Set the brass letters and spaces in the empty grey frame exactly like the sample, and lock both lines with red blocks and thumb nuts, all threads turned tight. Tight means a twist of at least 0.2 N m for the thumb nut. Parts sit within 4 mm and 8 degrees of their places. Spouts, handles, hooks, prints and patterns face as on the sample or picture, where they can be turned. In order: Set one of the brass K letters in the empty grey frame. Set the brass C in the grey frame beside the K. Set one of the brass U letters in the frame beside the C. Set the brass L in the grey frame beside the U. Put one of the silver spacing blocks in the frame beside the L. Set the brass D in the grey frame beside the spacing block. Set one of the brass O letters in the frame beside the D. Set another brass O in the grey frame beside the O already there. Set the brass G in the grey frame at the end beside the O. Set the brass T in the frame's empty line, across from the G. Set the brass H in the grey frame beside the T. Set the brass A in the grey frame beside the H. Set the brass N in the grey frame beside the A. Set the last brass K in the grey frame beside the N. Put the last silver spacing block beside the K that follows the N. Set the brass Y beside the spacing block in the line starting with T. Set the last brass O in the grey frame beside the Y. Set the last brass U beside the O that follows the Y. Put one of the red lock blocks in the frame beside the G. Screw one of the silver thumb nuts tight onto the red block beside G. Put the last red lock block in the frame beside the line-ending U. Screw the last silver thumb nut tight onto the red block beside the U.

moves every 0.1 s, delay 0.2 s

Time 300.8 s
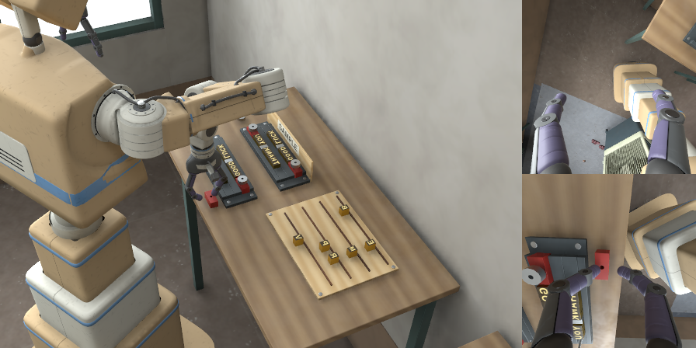C543 R463804558501600500409501459026t500478647i500520646e501706535 L372742644500600500581500442126t500575646i500426647e320659637

Rt500499500
hold
hold
R499497498t500501500
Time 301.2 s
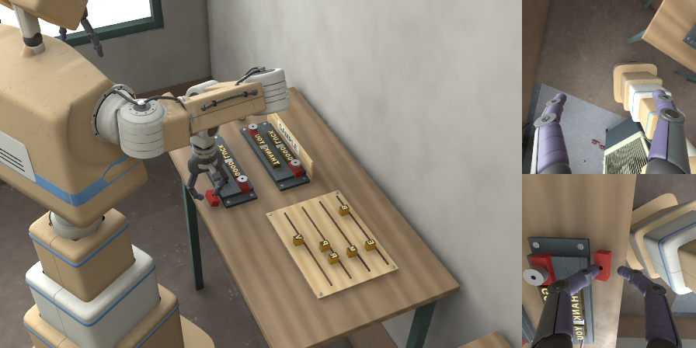C543 R463804558500600500409500459027t500477647i500520646e501706535 L372742644500600500581500442126t500575646i500426647e320659637

R499495499
R500494499
R500494499t500501499
hold
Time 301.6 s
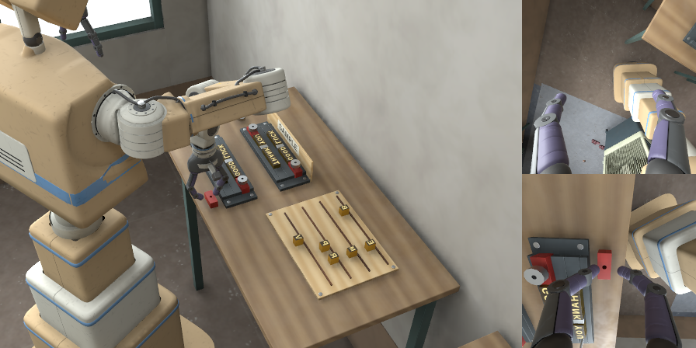C543 R463803558500600500409500459026t500478647i500520646e502705535 L372742644500600500581500442126t500575646i500426647e320659636

hold
hold
R502502500
R503505500500499500500
R503506499
